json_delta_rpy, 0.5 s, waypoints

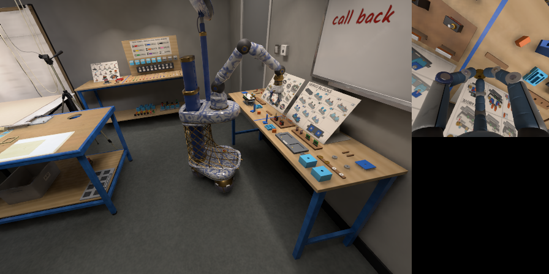R 514 46 830, 0 1 -100, -43 90 0, 16, tips 0 -18 146, 14 7 145, -13 7 146. Base. Camera 293 -1366 1392, -23 82 -53, 97 21 -9

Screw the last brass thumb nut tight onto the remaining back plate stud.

{"arm": {"position": {"x": 0.0, "y": -0.9, "z": 0.4}, "rotation": {"roll": 0.0, "pitch": 0.0, "yaw": -0.5}, "grip": 0.01, "thumb": {"thumb_x": 0.0, "thumb_y": 2.7, "thumb_z": -0.9}, "index": {"index_x": -2.0, "index_y": -2.0, "index_z": -1.0}, "middle": {"middle_x": 4.0, "middle_y": -2.5, "middle_z": -2.0}}, "base": {"forward": -24.6, "left": 47.2, "turn_left": 0.1}}
